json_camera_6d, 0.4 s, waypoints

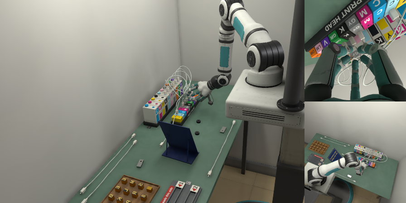R 244 -36 1806, -66 38 65, -60 -78 -16, 27, tips 0 -22 147, 21 -7 147, 13 17 147, -13 17 147, -20 -7 147. Base. Camera 1775, -10 -87 -48
{"arm": {"position": [0.244, -0.036, 1.806], "rotation": [-0.450, 0.496, -0.743, -0.605, -0.781, -0.155], "gripper": 0.027, "thumb": [0.000, -0.022, 0.147], "index": [0.021, -0.007, 0.147], "middle": [0.013, 0.017, 0.147], "ring": [-0.013, 0.017, 0.147], "little": [-0.020, -0.007, 0.147]}, "base": [0.000, 0.000, 0.000]}

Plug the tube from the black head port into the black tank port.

{"arm": {"position": [0.222, -0.164, 1.728], "rotation": [-0.710, 0.430, -0.558, -0.568, -0.818, 0.091], "gripper": 0.027, "thumb": [0.000, -0.022, 0.148], "index": [0.020, -0.007, 0.147], "middle": [0.012, 0.017, 0.148], "ring": [-0.013, 0.017, 0.147], "little": [-0.021, -0.007, 0.147]}, "base": [0.000, 0.000, 0.000]}
